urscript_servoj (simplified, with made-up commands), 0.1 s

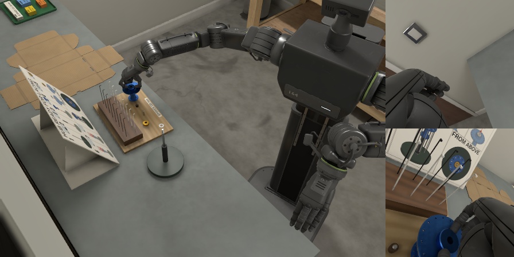R joints -44 52 53 94 46 -61 30, 291 -683 78, 0 0 -100, 63 -78 0, 14, tips 15 21 90, 14 57 92, 5 36 54, -8 35 48, -18 34 44. L joints 129 43 -113 106 85 -68 64, 546 158 346, 0 0 -100, -100 0 0, 81, tips 13 10 103, 18 -89 104, 3 -90 105, -11 -90 102, -24 -88 86. Torso joints 783. Base. Camera 1061 201 1155, -52 -39 -76, -60 80 0
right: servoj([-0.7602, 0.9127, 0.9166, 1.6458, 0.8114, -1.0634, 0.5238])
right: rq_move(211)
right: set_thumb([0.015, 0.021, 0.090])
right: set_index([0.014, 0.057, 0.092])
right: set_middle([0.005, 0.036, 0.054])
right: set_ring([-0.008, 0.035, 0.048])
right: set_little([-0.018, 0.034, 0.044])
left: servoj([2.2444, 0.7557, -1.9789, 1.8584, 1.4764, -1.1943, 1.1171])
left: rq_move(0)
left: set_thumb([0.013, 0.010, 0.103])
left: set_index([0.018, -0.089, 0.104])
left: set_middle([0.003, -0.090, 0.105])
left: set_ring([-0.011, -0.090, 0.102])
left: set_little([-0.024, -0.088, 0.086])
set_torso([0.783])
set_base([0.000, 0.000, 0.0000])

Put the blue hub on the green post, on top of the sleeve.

right: servoj([-0.7782, 0.9221, 0.9788, 1.7337, 0.8276, -1.1424, 0.5309])
right: rq_move(255)
right: set_thumb([0.015, 0.029, 0.087])
right: set_index([0.016, 0.047, 0.088])
right: set_middle([0.005, 0.037, 0.053])
right: set_ring([-0.008, 0.035, 0.047])
right: set_little([-0.018, 0.034, 0.043])
left: servoj([2.2450, 0.7584, -1.9792, 1.8604, 1.4760, -1.1940, 1.1167])
set_base([0.000, 0.000, 0.0002])
